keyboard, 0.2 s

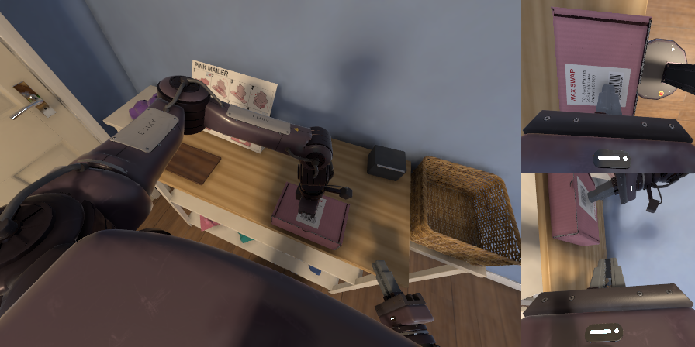R 301 546 87, -6 19 98, 8 -98 19, 8. L 163 603 263, 16 98 -7, -41 0 -91, 0. Base. Camera 699, 0 82 57, 100 0 0

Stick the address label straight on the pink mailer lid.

R> a1 s1 L> a7 f8 s14
